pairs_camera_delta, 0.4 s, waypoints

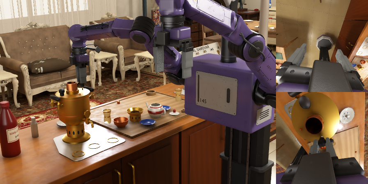R -259 -56 1834, 4 96 29, -54 -23 81, 24. L 97 -61 1119, 3 96 29, -68 -19 71, 94. Base. Camera 1684, -3 -96 -29

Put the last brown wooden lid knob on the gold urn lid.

R: position x=+0 y=+11 z=+4 grip=-24 | L: position x=+0 y=+0 z=+0 | base forward=+0 left=+0 turn_left=+0.0
